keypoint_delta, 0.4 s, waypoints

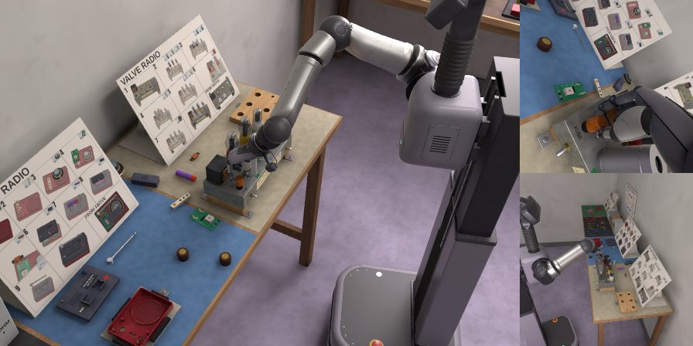R -40 1167 1146, 0 100 0, -99 0 14, 2, tips 3 28 105, 22 48 106, 6 37 58, -8 35 53. Base. Camera 1289, 1 71 71, 100 -1 0

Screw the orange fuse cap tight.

R500500501496499500505499498t512509496i493491496m500500499r500500499 B500500500
